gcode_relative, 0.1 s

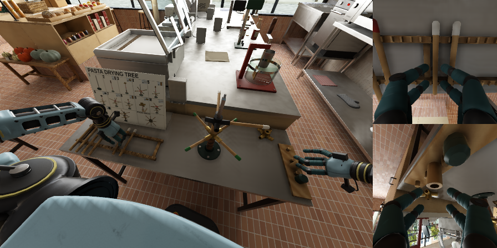R 507 -347 871, 45 53 -72, -76 65 0, 44, tips 18 -30 131, 19 30 131, -19 31 131, -19 -30 131. L 301 471 830, 0 0 -100, 15 -99 0, 21, tips 19 18 131, 19 -19 131, -19 -19 131, -19 19 131. Base. Camera 123 29 1368, 58 23 -78, 37 -93 0

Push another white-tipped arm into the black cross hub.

T1 G91 G1 X0.0 Y0.0 Z0.0 A0.0 B0.0 C0.0 S44.9
T2 G91 G1 X0.0 Y0.0 Z0.0 A0.0 B0.0 C0.0 S20.6
